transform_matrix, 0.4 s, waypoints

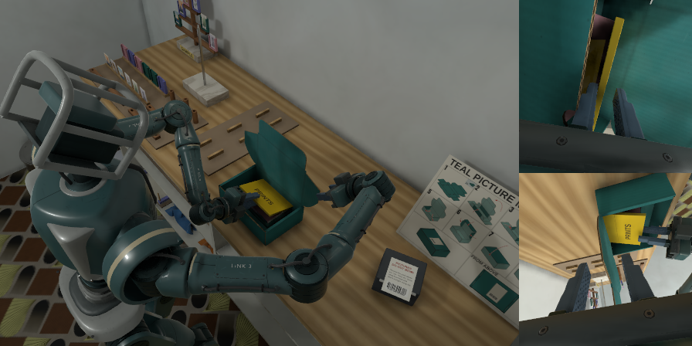R 566 -245 1073, 0 69 -73, -100 1 1, 40. L 464 -40 929, 92 -1 -40, 40 1 92, 21. Base. Camera -51 -691 1941, 43 53 -73, 77 -64 0
right matrix: -0.013 -1.000 0.003 0.566 -0.727 0.012 0.687 -0.245 -0.687 0.006 -0.727 1.073; gripper: 0.040
left matrix: 0.002 0.398 0.917 0.464 1.000 0.009 -0.006 -0.040 -0.011 0.917 -0.398 0.929; gripper: 0.021
base: 0.000 0.000 0.000

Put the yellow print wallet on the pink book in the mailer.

right matrix: -0.013 -1.000 0.003 0.566 -0.727 0.012 0.687 -0.246 -0.687 0.007 -0.727 1.073
left matrix: -0.001 0.612 0.791 0.470 1.000 0.003 -0.001 -0.039 -0.003 0.791 -0.612 0.924; gripper: 0.042
